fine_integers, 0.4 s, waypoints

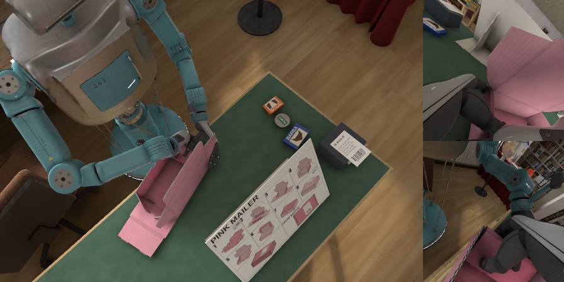R 430 25 843, 2 -11 -99, -19 98 -11, 40, tips 15 16 124, 21 69 125, 4 74 125. L 509 41 866, 31 -92 -26, -86 -38 35, 85, tips 15 1 126, 21 -97 127, 4 -100 125. Base. Camera 876 -110 1949, -33 20 -92, 68 73 -9
43007,2503,84282,-2936,31105,-1776,4004,1520,1632,12437,2130,6888,12547,428,7384,12534,50950,4074,86597,17794,-8392,10466,8476,1518,144,12556,2131,-9660,12692,385,-10005,12523,0,0,0

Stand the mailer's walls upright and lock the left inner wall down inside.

42901,2776,83168,-3384,31250,-63,2549,1570,2559,12337,2129,6389,12444,431,6800,12435,50769,3934,86418,17803,-8403,10432,9469,1532,713,12424,2103,-10751,12270,385,-10122,12518,-13,1,1
